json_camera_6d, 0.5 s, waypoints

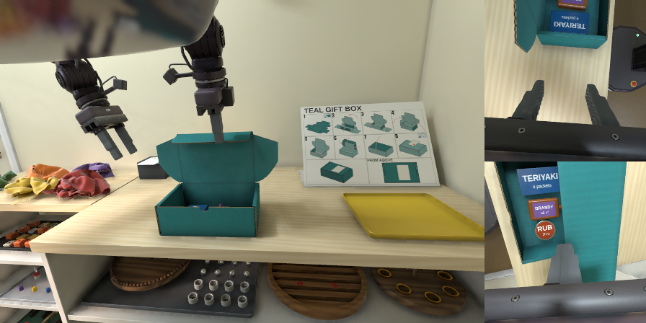R -55 -57 543, 9 86 50, 10 -51 86, 0. L -306 -26 594, 46 87 18, -13 26 -96, 53. Base. Camera 304, -5 -96 -26
{"right": {"position": [-0.055, -0.057, 0.543], "rotation": [-0.991, 0.027, 0.130, 0.099, -0.507, 0.856], "gripper": 0.000}, "left": {"position": [-0.306, -0.026, 0.594], "rotation": [0.877, -0.422, -0.231, -0.126, 0.263, -0.957], "gripper": 0.053}, "base": [0.000, 0.000, 0.000]}

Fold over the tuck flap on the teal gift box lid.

{"right": {"position": [-0.009, -0.072, 0.491], "rotation": [-0.994, -0.044, 0.102, 0.111, -0.468, 0.877], "gripper": 0.053}, "left": {"position": [-0.303, -0.030, 0.606], "rotation": [0.867, -0.439, -0.237, -0.125, 0.269, -0.955], "gripper": 0.053}, "base": [0.000, 0.000, 0.000]}
